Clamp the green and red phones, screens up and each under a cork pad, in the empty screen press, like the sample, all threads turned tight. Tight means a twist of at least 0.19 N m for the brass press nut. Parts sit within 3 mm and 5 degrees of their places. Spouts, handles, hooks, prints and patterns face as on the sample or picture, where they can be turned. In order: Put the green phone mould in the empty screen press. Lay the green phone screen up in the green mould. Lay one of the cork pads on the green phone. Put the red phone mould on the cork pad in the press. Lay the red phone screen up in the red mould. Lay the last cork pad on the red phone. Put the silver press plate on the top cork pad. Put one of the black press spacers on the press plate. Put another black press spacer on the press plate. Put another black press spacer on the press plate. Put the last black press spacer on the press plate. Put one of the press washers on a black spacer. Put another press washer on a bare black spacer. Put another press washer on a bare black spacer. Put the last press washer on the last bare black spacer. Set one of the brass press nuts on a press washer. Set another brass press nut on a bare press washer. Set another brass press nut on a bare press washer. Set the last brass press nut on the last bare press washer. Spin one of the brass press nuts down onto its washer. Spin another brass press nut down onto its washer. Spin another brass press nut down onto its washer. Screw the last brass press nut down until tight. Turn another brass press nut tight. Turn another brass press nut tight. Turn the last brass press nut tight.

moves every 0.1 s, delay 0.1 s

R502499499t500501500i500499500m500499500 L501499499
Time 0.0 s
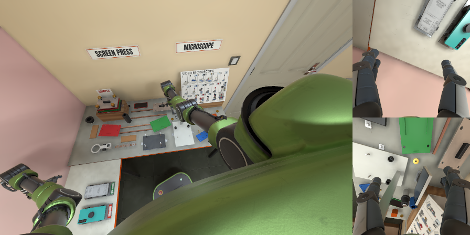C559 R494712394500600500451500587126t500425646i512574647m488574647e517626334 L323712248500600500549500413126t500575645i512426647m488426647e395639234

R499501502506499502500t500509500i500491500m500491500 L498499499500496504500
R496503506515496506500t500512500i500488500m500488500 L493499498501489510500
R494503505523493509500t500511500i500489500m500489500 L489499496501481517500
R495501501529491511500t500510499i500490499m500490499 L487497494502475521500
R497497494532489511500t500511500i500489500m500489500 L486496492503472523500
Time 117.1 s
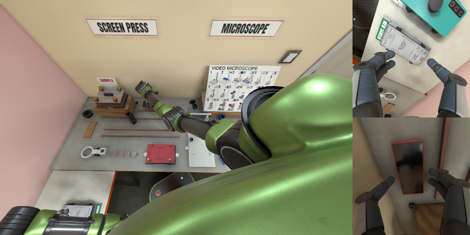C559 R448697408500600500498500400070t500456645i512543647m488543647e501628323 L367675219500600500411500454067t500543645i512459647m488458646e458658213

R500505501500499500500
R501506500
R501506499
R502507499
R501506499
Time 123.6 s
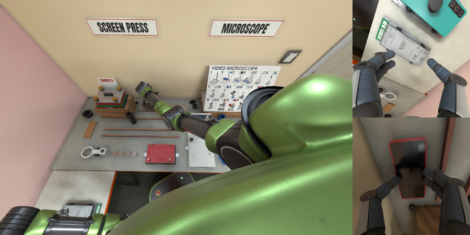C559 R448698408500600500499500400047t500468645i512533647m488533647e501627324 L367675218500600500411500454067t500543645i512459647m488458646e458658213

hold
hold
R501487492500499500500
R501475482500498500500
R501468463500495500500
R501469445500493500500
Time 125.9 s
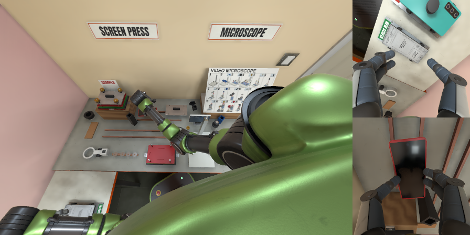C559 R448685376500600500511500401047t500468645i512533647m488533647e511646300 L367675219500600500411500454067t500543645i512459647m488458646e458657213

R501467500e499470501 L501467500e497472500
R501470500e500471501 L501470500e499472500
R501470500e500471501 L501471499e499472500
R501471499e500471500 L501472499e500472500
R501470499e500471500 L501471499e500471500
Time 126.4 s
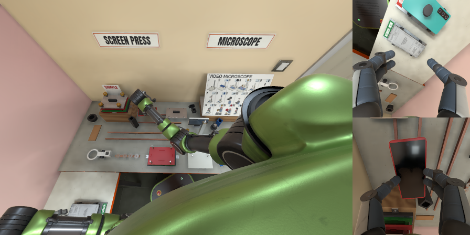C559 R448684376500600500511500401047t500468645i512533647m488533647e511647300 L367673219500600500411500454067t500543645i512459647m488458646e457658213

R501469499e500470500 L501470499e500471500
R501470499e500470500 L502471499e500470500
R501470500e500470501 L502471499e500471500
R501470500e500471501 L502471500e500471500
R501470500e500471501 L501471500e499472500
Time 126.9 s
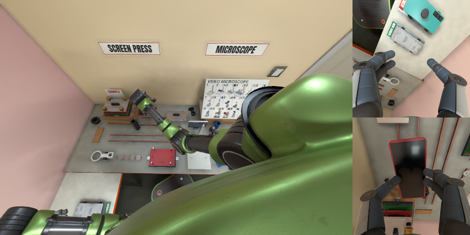C559 R448684376500600500511500401047t500468645i512533647m488533647e511647300 L367674219500600500411500454067t500543645i512459647m488458646e457658213

R501470499e500471500 L501471500e499472500
R501470499e500471500 L501471499e499472500
R501471499e500471500 L501472499e500471500
R501470499e500471500 L501471499e500471500
R501470499e500471500 L501471499e500471500
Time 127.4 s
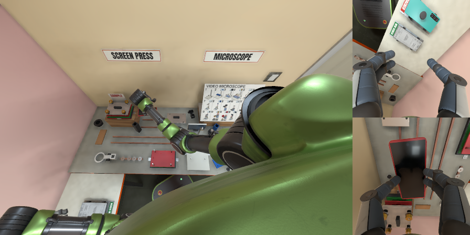C559 R448684376500600500511500401047t500468645i512533647m488533647e511647300 L367674219500600500411500454067t500543645i512459647m488458646e457658213

R501473499e500471500 L501473499e501471500
R501478499e501473500 L501478499e503472499
R502485499e501481500 L501486499e503480499
hold
hold
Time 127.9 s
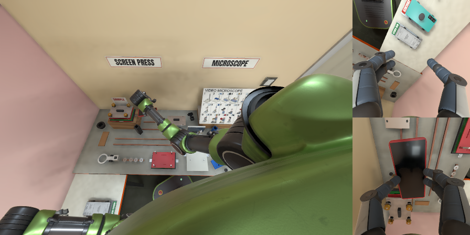C559 R448686376500600500512500401047t500468645i512533647m488533647e512647300 L367675219500600500411500454067t500543645i512459647m488458646e458658213

R501497500
hold
hold
hold
L502498499
B496493500
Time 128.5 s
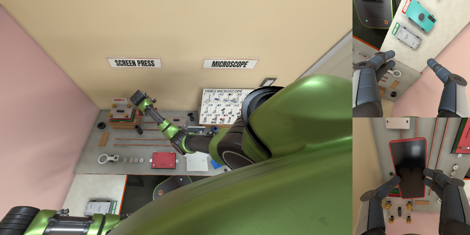C559 R448686376500600500511500401047t500468645i512533647m488533647e512647300 L367676219500600500411500454067t500543645i512459647m488458646e458658213

B489480500
B480466501
B475457501
B473453500
B475456500
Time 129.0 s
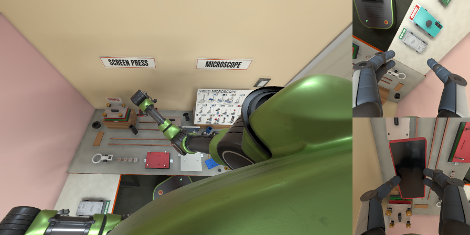C559 R449686376500600500511500401047t500468645i512533647m488533647e513647300 L368675219500600500411500454067t500543645i512459647m488458646e460658213

B480466500
B489481500
hold
hold
hold
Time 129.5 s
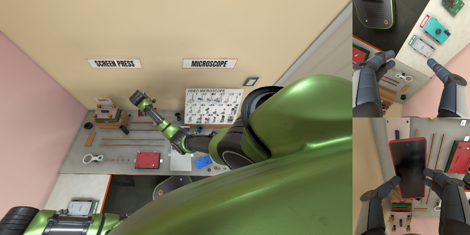C559 R446686376500600500512500401047t500468645i512533647m488533647e510647300 L365675218500600500411500454067t500543645i512459647m488458646e456658213

hold
hold
hold
hold
hold
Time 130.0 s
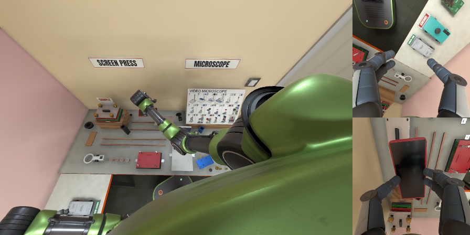C559 R447686376500600500511500401047t500468645i512533647m488533647e510647300 L367675218500600500411500454067t500543645i512459647m488458646e457658213

hold
hold
hold
L502499499
hold
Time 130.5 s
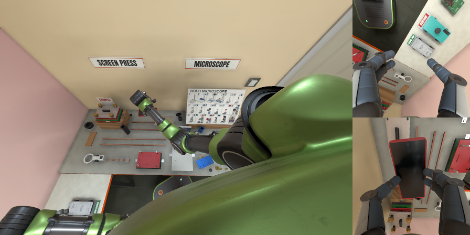C559 R448686376500600500511500401047t500468645i512533647m488533647e512647300 L367675219501600500411500454067t500543645i512459647m488458646e459658213

R504496498500501500500
R506488490500507500500
R511481479500514500500
R518482462500523500500
R525489450501530501500
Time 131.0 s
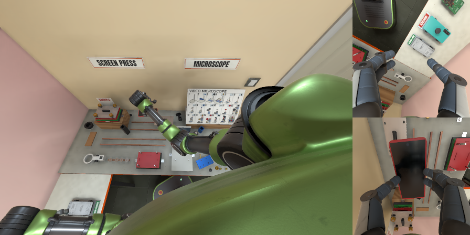C559 R450682371500600500500500400047t500468645i512533647m488533647e513648297 L367675219500600500411500454067t500543645i512459647m488458646e458658213

R529499443502534502500
R530505444504536505500
R528509448506536509500
R525510453508535513500
R523510458510533518500
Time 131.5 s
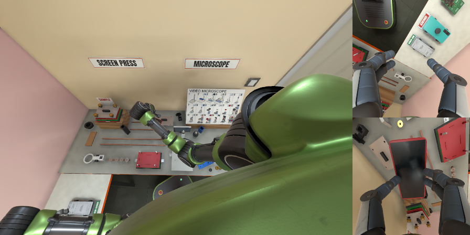C559 R460684350492599507455503411047t500468645i512533647m488533647e523655284 L367675219500600500411500454067t500543645i512459647m488458646e458658213

R522509461510530521500
R521508463509529523500
R521508464508528524500
R521508464505529524500
R521509463502529525500
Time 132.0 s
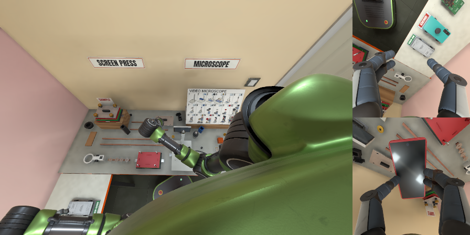C559 R466687338472593525426496433047t500468645i512533647m488533647e539659272 L367675219500600500411500454067t500543645i512459647m488458646e458658213

R521509463497530524500
R521509463494530524500
R521509462490530522500
R520509461487529521500
R519509461483529519500
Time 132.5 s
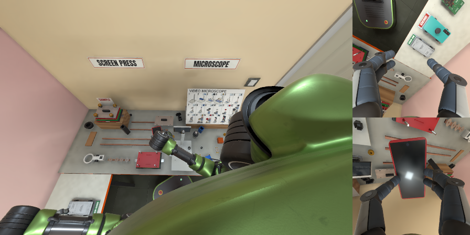C559 R473691324456583535412467467047t500468645i512533647m488533647e557658263 L366675219500600500411500454067t500543645i512459647m488458646e458658213

R517509461481529518500
R515510461479528517500
R513511460478528516500
R510511460476527514500
R505511461474526513500
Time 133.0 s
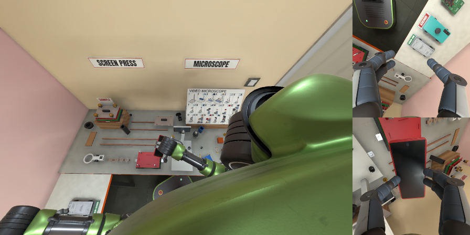C559 R479695308449580532419443513047t500468645i512533647m488533647e569655258 L366675219500600500411500454067t500543645i512459647m488458646e458658214

R495512464473526512500
R483511470473526511500
R470510481474527509500
R460509492475528506500
R453509501476530504500
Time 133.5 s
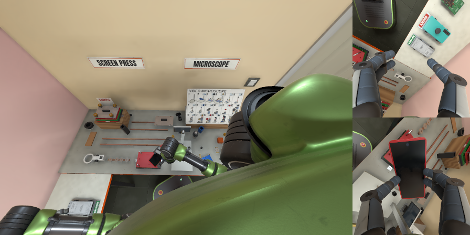C559 R472700296448582522443447563047t500468645i512533647m488533647e568655257 L366675219500600500411500454067t500543645i512459647m488458646e457658214

R451512506476530502500
R452518508477531498500
R455525508478530494500
R461532507480529488500
R467537505481527483500
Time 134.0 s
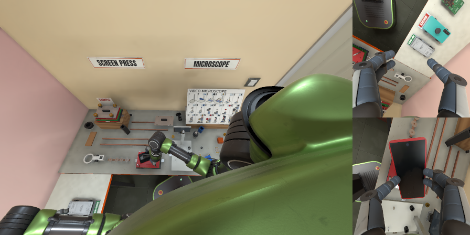C559 R456707298457589516472469591047t500468645i512533647m488533647e553658264 L367675219500600500411500454067t500543645i512459647m488458646e458658213

R476539504483524478500
R483539502485521475500
R489545501488517475500
R494551500491513478500
R498552500494509485500
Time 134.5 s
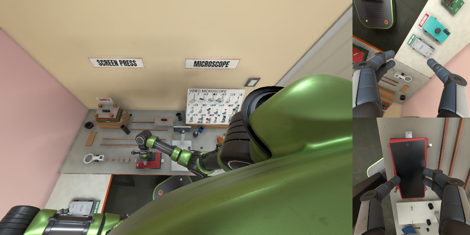C559 R448724300489599505496495600047t500468645i512533647m488533647e532658275 L367675219500600500411500454067t500543645i512459647m488458646e458658213

R501546500
R502531500
hold
hold
hold
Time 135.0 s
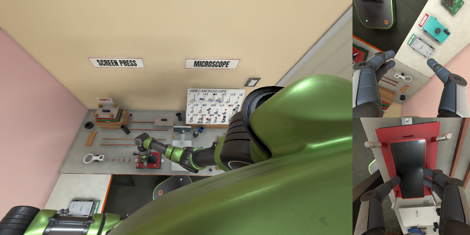C559 R448739300499600501502499600047t500468645i512533647m488533647e522655280 L367675219500600500411500454067t500543645i512459647m488458646e458658213

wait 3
R501499499
R500499499
R499500500
R498501501
R498501501
R499502501
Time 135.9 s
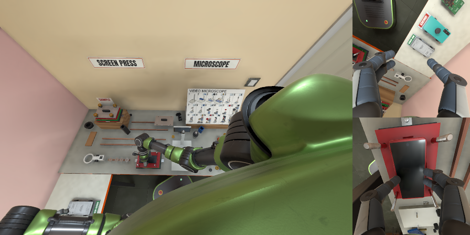C559 R447739300499600501502499600047t500468645i512533647m488533647e521655281 L367675219500600500411500454067t500543645i512459647m488458646e458658213

R500503500
R501504500
R501504499
R501504500500500500500
R501503500
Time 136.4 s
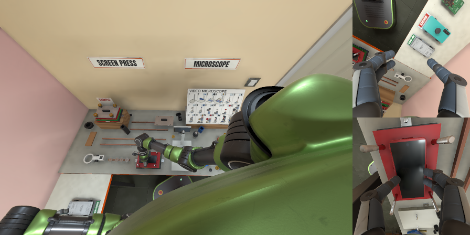C559 R447741300499600501502499600047t500468645i512533647m488533647e520655281 L367675219500600500411500454067t500543645i512459647m488458646e458658213

R501502500
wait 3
Rt500510498
Rt500503499i500497499m500497499
Rt500495500i500503500m500503500
R501499499t500493501i500505500m500505500
R502494499t500492501i500506500m500506500
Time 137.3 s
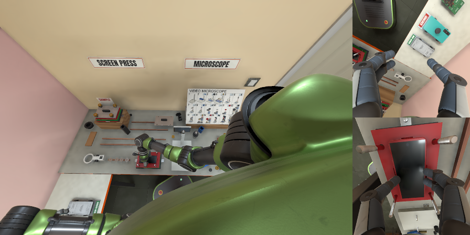C559 R446742300500600501502499600048t500468645i512533647m488533646e519654281 L367675219500600500411500454067t500543645i512459647m488458646e458658213

R502488499t500493500i500504500
R502479500t500497500m500502500
R501473500t500500499
R501468500t500501500
R501468499t500501500
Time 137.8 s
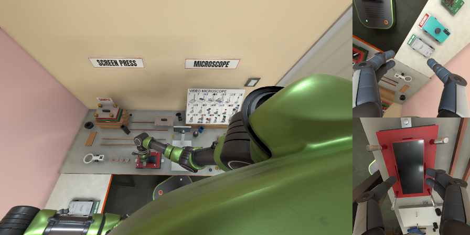C559 R447736300499600501502499600061t500460645i512538647m488538647e522655280 L367675219500600500411500454067t500543645i512459647m488458646e458658213

R501475499
hold
hold
hold
hold
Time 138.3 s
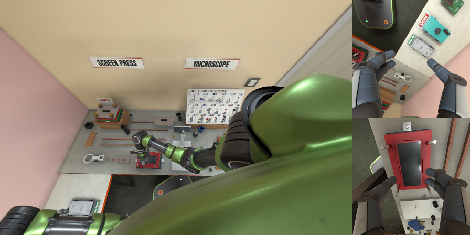C559 R447728300499600501502499600060t500461645i512538647m488538647e523656279 L367675219500600500411500454067t500543645i512459647m488458646e458658214

R501497515502498504500 L490502508t500496500i500503500m500504500
R501495532505495510500 L477504518m500503500
R502491553509492515500 L462508530t500497500i500503500m500503500
R505488567513490519500 L451511539t500495500i500504500m500504500
R510484575516488520500 L443513545500499500500t500499500i500501500m500501500
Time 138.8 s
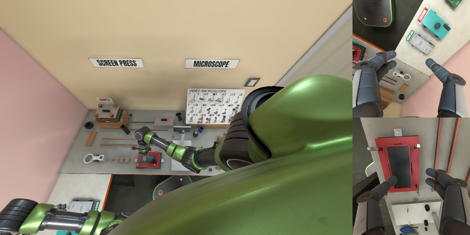C559 R446727311489599506497493600060t500461645i512538647m488538647e524656281 L359677225501600500411500454061t500540645i512461647m488461646e452659215

R516481578519487520500 L440513548
R522478577520486518500 L439513548t500502500
R528476575522485516500 L439513548
R535474572523485514500 L438513548500499501500t500501500
R541472569524484512500 L438513549
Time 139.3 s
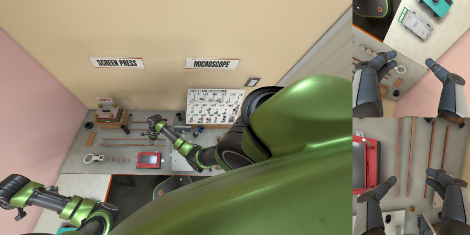C559 R453719341462589525484467593060t500461645i512538647m488538647e531657282 L335683243501600499412501453060t500539645i512462647m488462646e429657222

R547471564524483509500 L440512547
R552470560524483506500 L444511544
R559471554524482503500 L453509537
R564471549524482501500 L464507529501499501500
R569471542524481498500 L478504518
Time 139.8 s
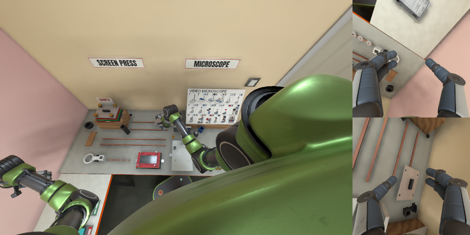C559 R474706367444572541468436570060t500461645i512538647m488538647e539658280 L312688261501600499412501452060t500539645i512462647m488462646e405646234

R573472536524481495500
R578474528522481492500
R580476521521482489500
R582478514518482486500
R583480507517482484500
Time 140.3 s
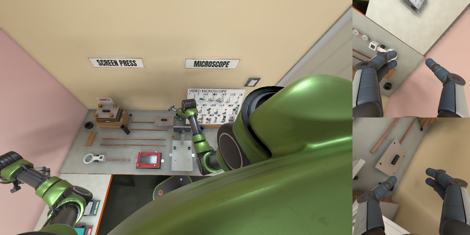C559 R499697378439565545449424541060t500461645i512538647m488538647e543658277 L308689264501600500412500452060t500539645i512462647m488462646e402644236

R584482501514482483500
R584484494512483481500
R584485488509484480500
R583486482507485479500
R582488477504486478500
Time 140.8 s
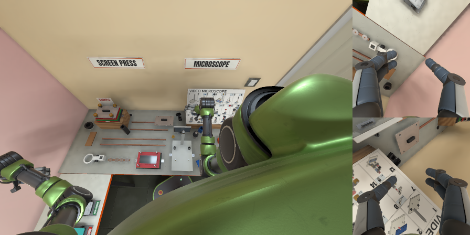C559 R532690378444571543426434513060t500461645i512538647m488538647e545659272 L308689264500600500412500452060t500539645i512462647m488462646e402644236

R580489472502486478500
R577489467500487478500
R575489463498487478500
R573489458496488478500
R571488455494489478500
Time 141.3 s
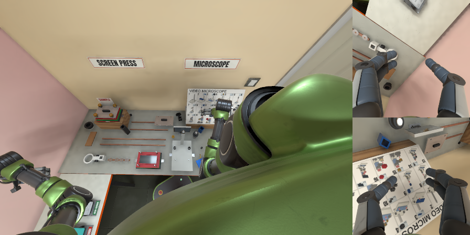C559 R565686364461586534408461495060t500461645i512538647m488538647e544659267 L308689264500600500412500452060t500539645i512462647m488462646e402644236

R568487451491490479500
R565487448490491480500
R562486444488491481500
R559485442487492481500
R554484440485493482500
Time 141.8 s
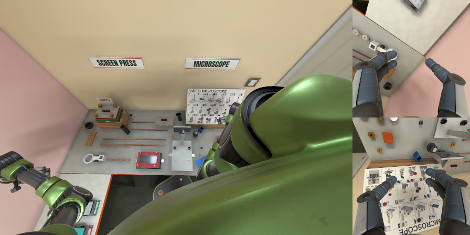C559 R591681344482597519402485486060t500461645i512538647m488538647e542659264 L308689264500600500412500452060t500539645i512462647m488462646e402644236

R548484442485494484500
R539485449486495487500
R530488458488496490500
R519492472
hold
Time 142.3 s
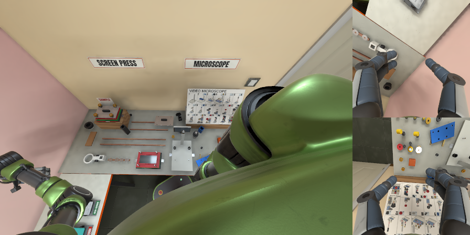C559 R606676325499600501402499481060t500461645i512538647m488538647e539658263 L308689264500600500412500452060t500539645i512462647m488462646e402644237

hold
R502500498
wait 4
R502501500
hold
hold
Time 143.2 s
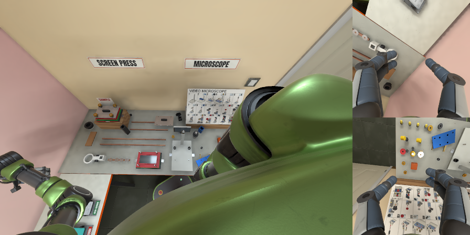C559 R607675323500600500402500481060t500461645i512538647m488538647e539658263 L308689264500600500412500452060t500539645i512462647m488462646e402644236

hold
B500501499
B500505492
B501513479
B501523464
R498499498500500499500 B502532450
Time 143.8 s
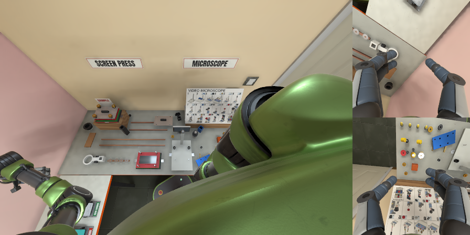C559 R607676323499600500402499481060t500461645i512538647m488538647e537658261 L308688264500600500412500452060t500539645i512462647m488462646e399644237

R496498497 B502539439
B504545431
B504548426
B504548424
B504546426
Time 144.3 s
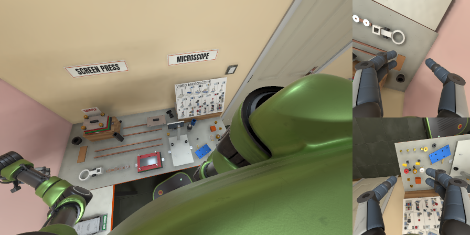C559 R607675324500600500402500481060t500461645i512538647m488538647e539659263 L308689264500600500412500452060t500539645i512462647m488462646e401644237

B504543431
B503538439
B502531451
B501522465
B501513480
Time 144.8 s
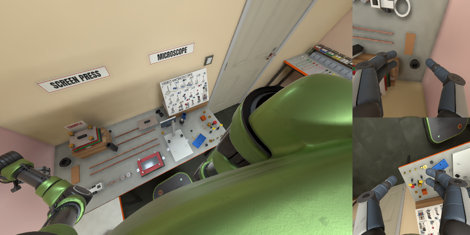C559 R608675324500600500402500481060t500461645i512538647m488538647e540658263 L309689264501600500412500452060t500539645i512462647m488462646e402644237

hold
hold
hold
hold
hold
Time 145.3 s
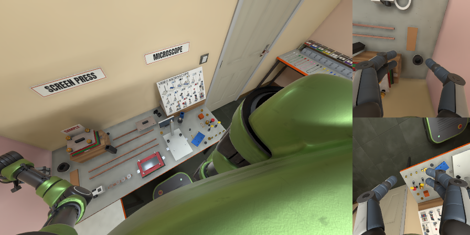C559 R607676323500600500402500481060t500461645i512538647m488538647e539658262 L309689264500600500412500452060t500539645i512462647m488462646e402644236

hold
R500500499 L500501499
R501504499e500505500 L501504499e500504500
R502511500e500510500 L502509500e500510500
R502518500e500518500 L502516500e499518500
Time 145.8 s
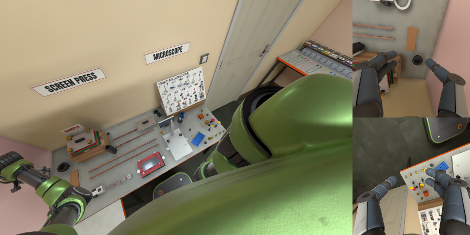C559 R607676324500600500402500481060t500461645i512538647m488538647e539658263 L309689264500600500412500452060t500539645i512462647m488462646e402644237

R501525500e500524500 L501523500e499523500
R501530499e499527499 L501530499e500527500
R500533499e498528498 L500533499e500528500
R501532499e499528499 L501531499e500528500
R501530499e499528499 L501529499e500528500
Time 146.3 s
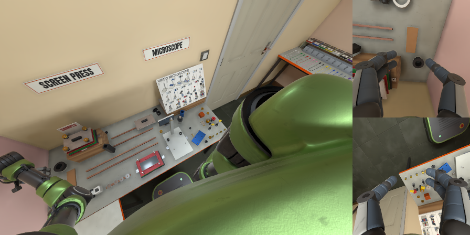C559 R607677323500600500402500481060t500461645i512538647m488538647e539658262 L308690264500600500412500452060t500539645i512462647m488462646e402644236

R502529499e500528500 L501528499e500528500
R501529499e500528500 L501528499e500528500
R501528499e500529500 L501527499e500528500
R501528500e500529500 L501527500e500528501
R501527500e501529501 L501527500e500528501
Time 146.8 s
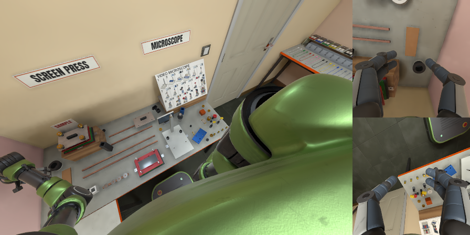C559 R607677323500600500402500481060t500461645i512538647m488538647e538658262 L308691264500600500412500452060t500539645i512462647m488462646e402644236

R501528500e501529500 L501527500e500528501
R501529499e500529500 L501528499e500528500
R501529499e500529500 L501528499e500528500
R501529499e500529500 L501528499e500528500
R501527499e501529500 L501527499e500528500
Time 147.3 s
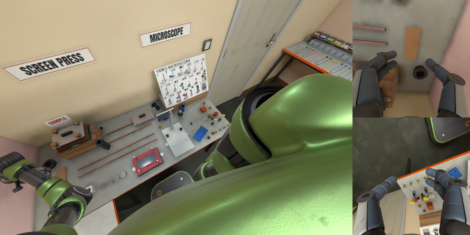C559 R607677323500600500402500481060t500461645i512538647m488538647e538659262 L308691264500600500412500452060t500539645i512462647m488462646e402645236

R501527499e501529500 L501527500e500528500
R501528499e500529500 L501527500e500528501
R501529500e500529500 L501527500e500528501
R501528500e501529500 L501526499e499528500
R501524500e502529502 L501523499e499528500
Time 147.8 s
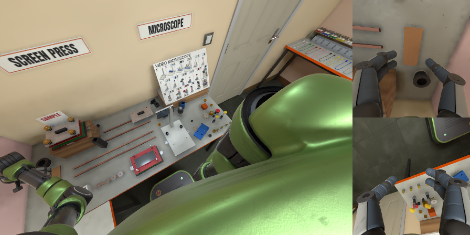C559 R607677323500600500402500481060t500461645i512538647m488538647e538659262 L308691264500600500412500452060t500539645i512462647m488462646e402645236

R501518499e503526503 L501518499e499525501
R501511499e502518502 L501511499
hold
hold
hold
